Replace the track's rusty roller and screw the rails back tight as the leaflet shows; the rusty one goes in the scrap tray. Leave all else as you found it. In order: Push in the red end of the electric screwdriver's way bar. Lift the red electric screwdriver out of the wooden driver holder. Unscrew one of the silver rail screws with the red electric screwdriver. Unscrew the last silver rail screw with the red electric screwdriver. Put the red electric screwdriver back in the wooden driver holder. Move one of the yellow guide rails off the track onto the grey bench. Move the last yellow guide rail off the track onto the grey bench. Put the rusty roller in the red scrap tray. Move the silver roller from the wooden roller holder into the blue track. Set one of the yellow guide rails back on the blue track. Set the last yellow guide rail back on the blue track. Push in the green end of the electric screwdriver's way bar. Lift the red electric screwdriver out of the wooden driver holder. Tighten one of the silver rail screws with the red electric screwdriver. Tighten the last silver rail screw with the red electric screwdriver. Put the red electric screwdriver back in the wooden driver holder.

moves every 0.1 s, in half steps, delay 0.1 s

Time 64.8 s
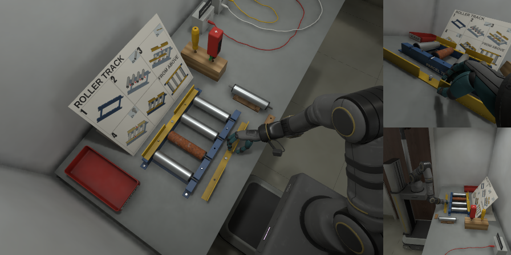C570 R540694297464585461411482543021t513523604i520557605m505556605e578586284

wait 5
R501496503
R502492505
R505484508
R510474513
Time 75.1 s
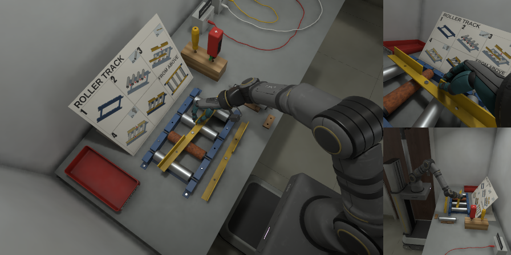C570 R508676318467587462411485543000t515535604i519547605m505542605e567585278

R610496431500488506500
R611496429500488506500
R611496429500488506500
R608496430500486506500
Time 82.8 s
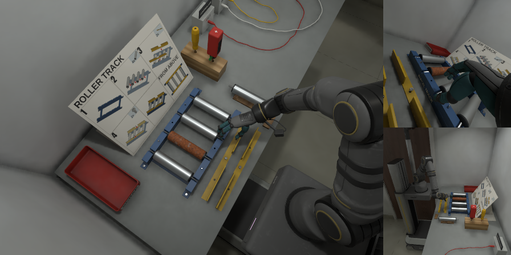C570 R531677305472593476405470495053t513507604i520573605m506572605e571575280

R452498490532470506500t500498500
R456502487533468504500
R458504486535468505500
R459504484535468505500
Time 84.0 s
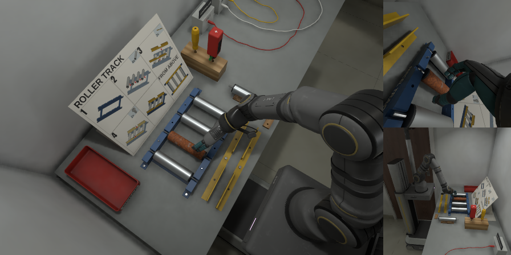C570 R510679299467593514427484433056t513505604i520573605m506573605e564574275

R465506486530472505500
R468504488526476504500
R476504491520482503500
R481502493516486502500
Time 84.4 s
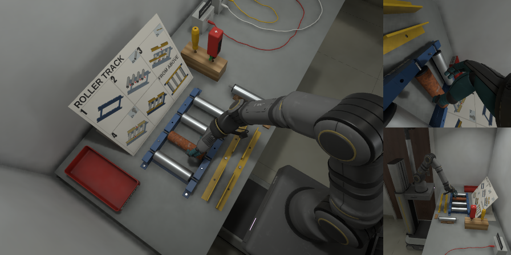C570 R503680297461589524440495420056t513505604i520573605m506573605e562574273

R489502496510490502500
R492500499506494500500
R496500500504496501500
hold
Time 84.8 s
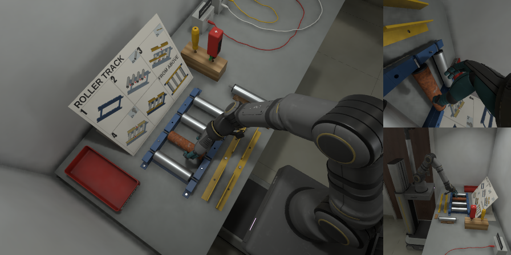C570 R501681297459587527445500417056t513505604i520573605m506573605e561574272

R498500499
hold
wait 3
R495514507t500501500
R487528510t500510500i500496500m500495499
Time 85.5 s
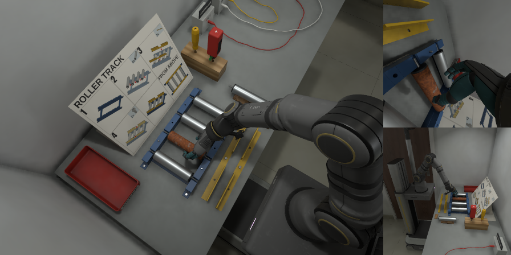C570 R501681296458586528445500416056t513505604i520573605m506573605e560575273

R482542514t500503500i500498500m500498500
R479546515t500508500i500496500m500496500
R481544516t500499500i500499500m500499500
R482536512
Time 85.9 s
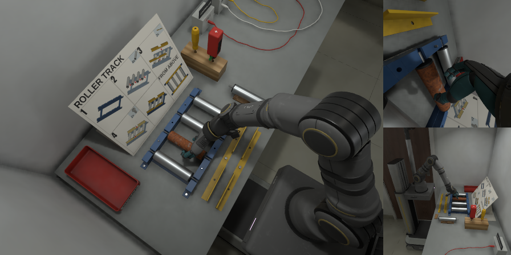C570 R498687298458587527445500416047t513510605i520571605m506570605e557579276

R488522508
hold
hold
R500500500
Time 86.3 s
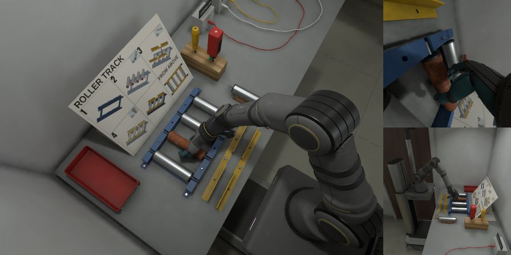C570 R496691300458587527445500416047t513509605i520570605m505569605e554583279

hold
Rt500503500i500497500m500498500
Rt500505500i500495500m500495500
hold
Rt500504500i500495500m500495500
Rt500504500i500495500m500495500
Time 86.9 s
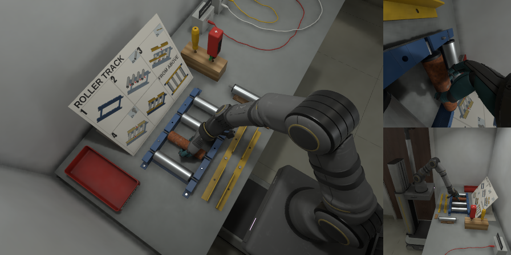C570 R496692300458587528445500416040t513513605i520566605m505565605e554583279

Rt500499500i500495500m500496500
Ri500495500m500496500
Rt500505499i500498499m500499499
Rt501517497i500495499m500495499
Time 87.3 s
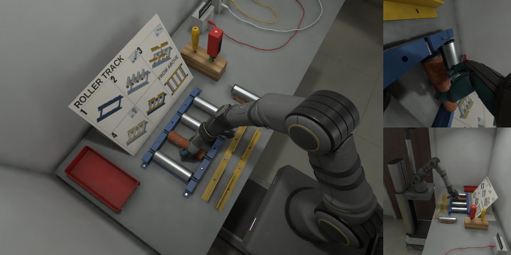C570 R496692300458587528445500416035t513512605i520560606m505561605e554583279

Rt502527493i499490497m500491497
R500498500t502528492i499488497m499488496
R500486500i498486496m499486495
R500470500
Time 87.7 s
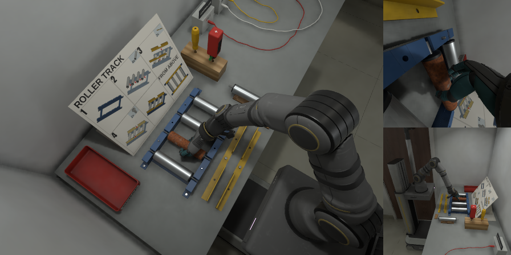C570 R496691300458587528445500416031t513516604i520561605m505561605e555583279

R500452500
R502444501t502527492m500487496
R502444501
R502454501
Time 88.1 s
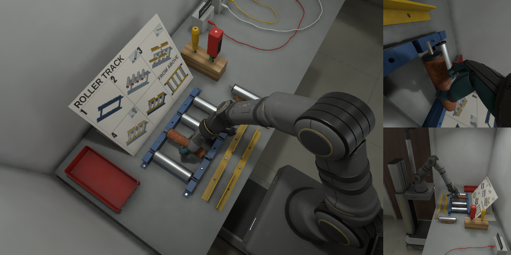C570 R496684300458586528445500416031t513516604i519560605m505561605e557579276

R500470500
hold
hold
hold
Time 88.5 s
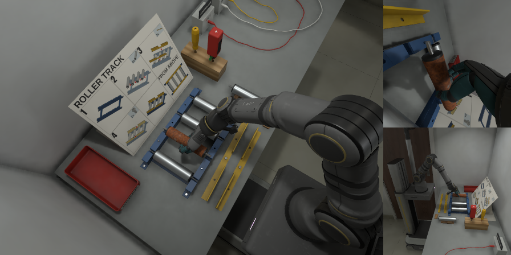C570 R496679300458587528445500416031t513516604i519560605m506561605e559576273

hold
R484496485
R467494468
R443492442
R426492426
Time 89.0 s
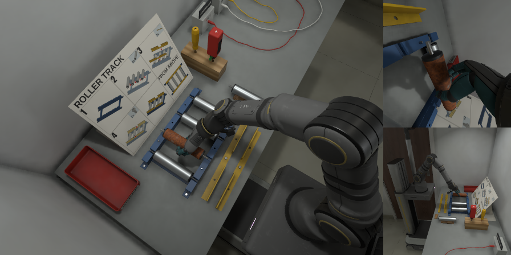C570 R491679295458587528445500416031t513516604i519560605m506561605e557575271

R412490412
R404490409
R398492414
R390494423
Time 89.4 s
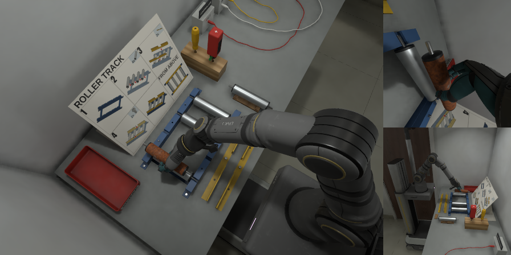C570 R477678282458587528445500417031t513516604i519560605m506561605e553576267

R383498438
R376500450501498503500
R371504467
R368506481
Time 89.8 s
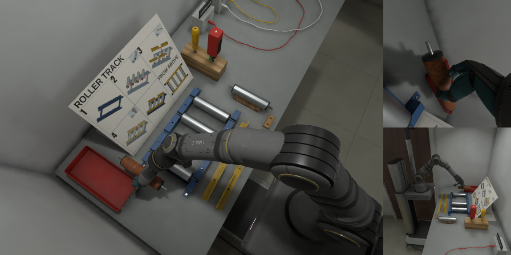C570 R457678272458587527445500416031t513516604i519560605m506561605e544581264

R368508492
R372508498501498503500
R393508499
R414506501
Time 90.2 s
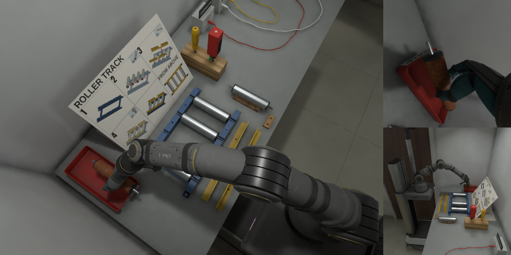C570 R434679270458586527446500416031t513516604i519560605m506561605e531595260

R439502502
R459500501501500503500
R475500503
R487500501501500503500
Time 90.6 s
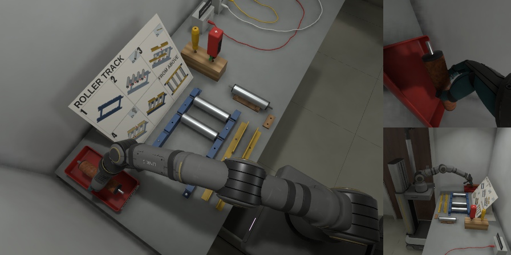C570 R423680270457586527447500416031t513516604i519560605m506561605e525609258

R493498502
hold
hold
hold
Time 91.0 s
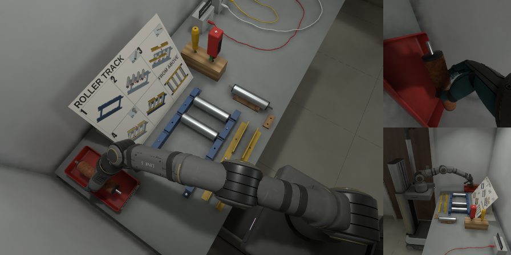C570 R422681270456586528447500415031t513516604i519560605m506561605e524612257

hold
hold
R503496503
hold
R503496503
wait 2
R504516501
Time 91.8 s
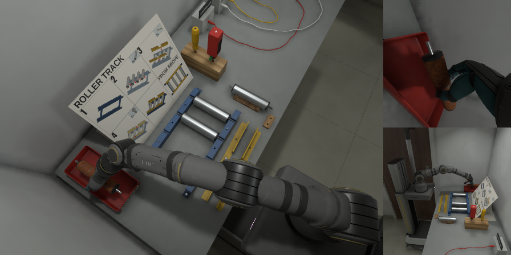C570 R422680270456586528447500416031t513516604i519560605m506561605e524612258

R506536502501500503500
R507554503
R506560502
R504554501
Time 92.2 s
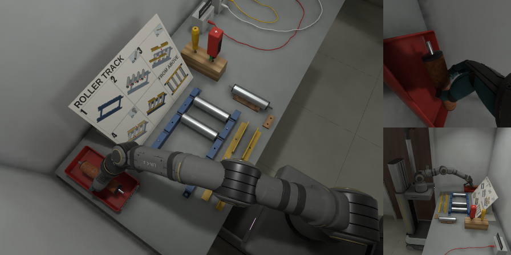C570 R423687270456585528447500415031t513516604i519560605m506561605e524614258

R501542503
R501522503
R502510501
hold
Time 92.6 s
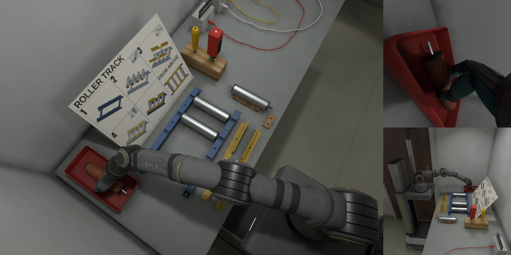C570 R423694271455585528447500415031t513516604i519560605m506561605e523620259

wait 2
Rt502521495i500490498m499490497
Rt500507499i500497500m500496499
Rt500499500i500501500m500501500
Rt500499500i499501500m500501500
Rt500499500i499502500m500502500
Rt500498500i500502500m500502500
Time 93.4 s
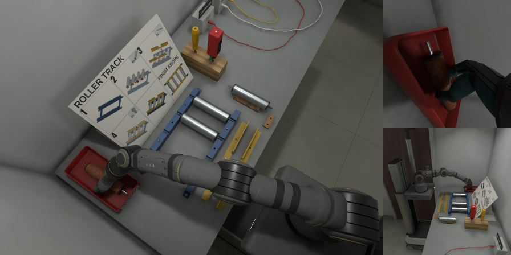C570 R423694270455585528447500415035t513514605i520562605m506562605e523620259

Rt500495500i500506500m500505500
Rt500490500i500511500m500510500
Rt500492500i500509500
hold
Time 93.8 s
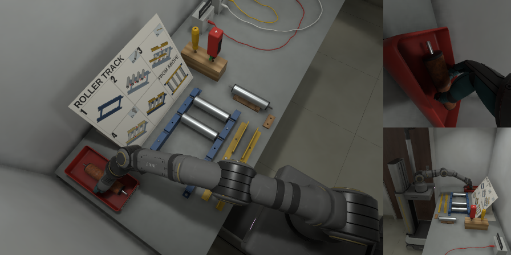C570 R423694270455585528447500415046t513509605i520568605m506568605e523620259

Rt500499500
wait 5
R502494501
R505476498
R510452495
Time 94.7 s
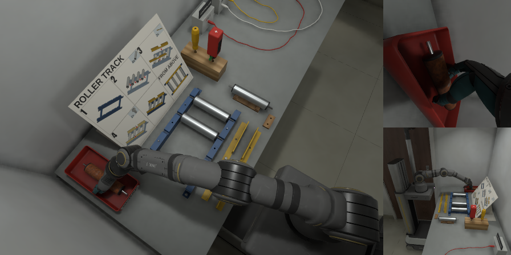C570 R423694270455585528447500415056t513505605i520573605m506573605e523619259

R519422495e515420499
R531402497e526400499
R558404512498500499500
R584422528497500497500
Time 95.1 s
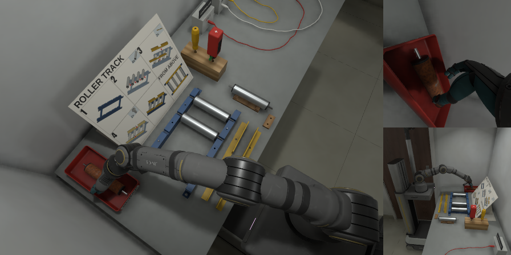C570 R426681270455585528446500416056t513505605i520573605m506573605e527602259

R606452547
R616476560498500495500
R620492566498500495500
R620498568498500495500
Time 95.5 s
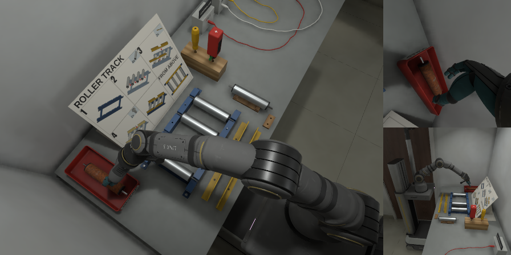C570 R441673276456585528446500416056t513505605i520573605m506573605e536590262

R620500568498500495500
R620500568496500494500
R621500570
R621500570496500494500
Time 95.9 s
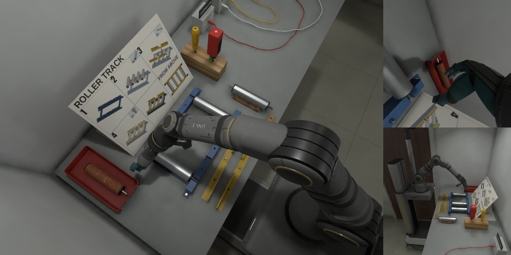C570 R462672287458587527446500416056t513505605i520573605m506573605e545581266

R621500570
R622500568498500495500
R621500570498500495500
R619500569498500495500
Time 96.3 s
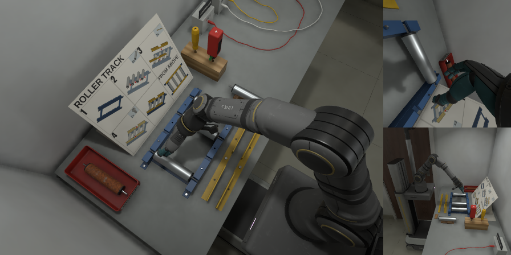C570 R483672298460588525446500416056t513505605i520573605m506573605e554577270

R619500569498500495500e539492526
R619502569496500494500e539496528
R619500569
R620500568498500495500
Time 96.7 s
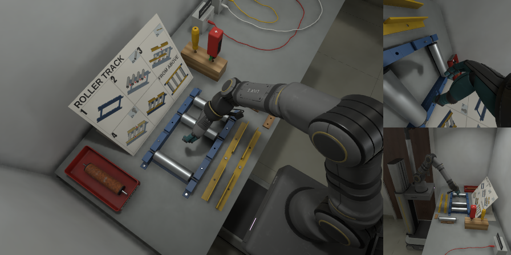C570 R506672311463590524446500416056t513505605i520573605m506573605e562575275

R620500568498502495500
R620500568498502495500
R618500567498502495500
R618500567498500495500
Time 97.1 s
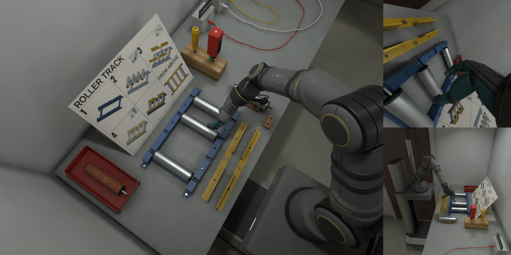C570 R527672322465591523445500416056t513505605i520573605m506573605e567576280

R617502569498500495500
R616506571
R611514573497500497500
R603522572
